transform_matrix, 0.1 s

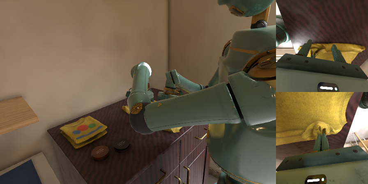R 359 -166 60, 15 32 -93, -91 42 0, 3. L 444 -75 120, 4 -12 -99, 82 -57 10, 66. Base. Camera 197 589 487, 35 -87 -35, -93 -36 -6
right matrix: -0.394 -0.907 0.151 0.359 -0.847 0.422 0.322 -0.166 -0.356 -0.001 -0.935 0.060; gripper: 0.003
left matrix: 0.574 0.818 0.035 0.444 0.815 -0.568 -0.116 -0.075 -0.075 0.095 -0.993 0.120; gripper: 0.066
base: 0.000 0.000 0.000

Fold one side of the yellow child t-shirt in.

right matrix: -0.386 -0.907 0.170 0.356 -0.831 0.422 0.364 -0.180 -0.401 -0.001 -0.916 0.065; gripper: 0.001
left matrix: 0.574 0.818 0.036 0.444 0.815 -0.567 -0.116 -0.075 -0.075 0.096 -0.993 0.120
